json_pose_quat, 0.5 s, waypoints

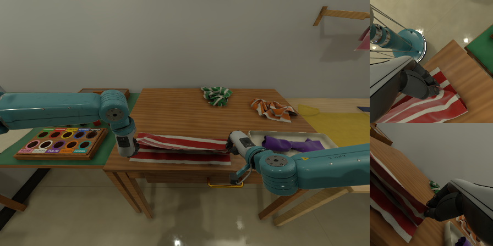R 501 -170 889, 42 5 -90, 90 12 43, 0, tips 14 41 125, 21 48 125, 6 48 126. L 516 199 888, 66 2 -75, 75 3 66, 0, tips 13 -39 125, 21 -47 125, 4 -46 125. Base. Head 0 42. Camera 176 0 1308, 74 0 -67, 0 -100 0
{"right": {"position": [0.501, -0.170, 0.889], "rotation": [0.146, 0.644, 0.733, 0.163], "gripper": 0.000, "thumb": [0.014, 0.041, 0.125], "index": [0.021, 0.048, 0.125], "middle": [0.006, 0.048, 0.126]}, "left": {"position": [0.516, 0.199, 0.888], "rotation": [0.248, 0.650, 0.672, 0.253], "gripper": 0.000, "thumb": [0.013, -0.039, 0.125], "index": [0.021, -0.047, 0.125], "middle": [0.004, -0.046, 0.125]}, "base": [0.000, 0.000, 0.000], "head": [0.001, 0.734]}

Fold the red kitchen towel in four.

{"right": {"position": [0.481, -0.168, 0.848], "rotation": [0.170, 0.635, 0.728, 0.193], "thumb": [0.019, 0.072, 0.109], "index": [0.018, 0.028, 0.114], "middle": [0.005, 0.036, 0.119]}, "left": {"position": [0.498, 0.201, 0.851], "rotation": [0.260, 0.645, 0.668, 0.265], "thumb": [0.019, -0.071, 0.109], "index": [0.018, -0.028, 0.115], "middle": [0.005, -0.036, 0.119]}}
